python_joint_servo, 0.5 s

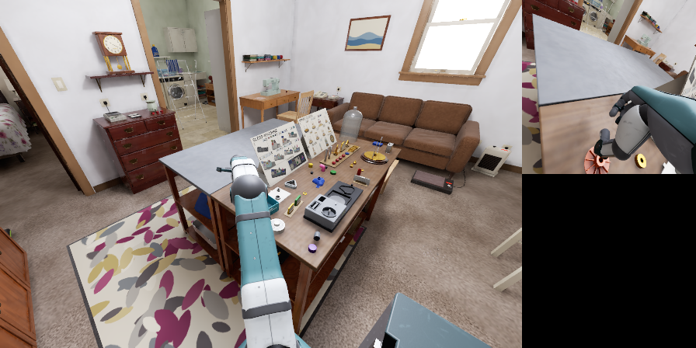R joints 39 54 58 30 19, 661 -456 68, 17 13 -98, 59 -81 0, 16, tips 17 25 107, 17 69 107, 6 43 74. Torso joints 485. Base. Head -49 33. Camera -21 105 680, 56 -64 -53, -76 -65 -1
arm.servo_j([0.674, 0.948, 1.005, 0.525, 0.332])
arm.gripper.move(0.016)
arm.move_thumb(0.017, 0.025, 0.107)
arm.move_index(0.017, 0.069, 0.107)
arm.move_middle(0.006, 0.043, 0.074)
torso.move(0.485)
base.move(0.000, 0.000, 0.000)
head.move(-0.858, 0.569)

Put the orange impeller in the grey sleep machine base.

arm.servo_j([0.707, 0.899, 1.042, 0.536, 0.331])
arm.gripper.move(0.017)
arm.move_thumb(0.017, 0.024, 0.106)
arm.move_middle(0.007, 0.044, 0.074)
